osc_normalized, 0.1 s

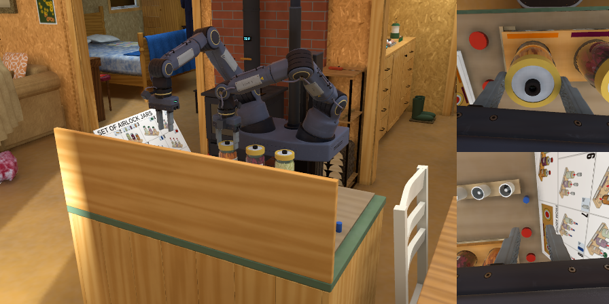R 577 -255 250, 0 0 -100, 0 -100 0, 36. L 378 -109 141, 0 -1 -100, 10 100 -1, 72. Base. Camera 1903 857 783, -79 -50 -35, -52 85 -3

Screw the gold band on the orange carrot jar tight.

[0.000, 0.000, 0.000, 0.000, 0.000, 0.000, 0.35, 0.000, 0.001, 0.009, 0.000, 0.000, 0.000, -0.14, 0.000, 0.000, 0.000]
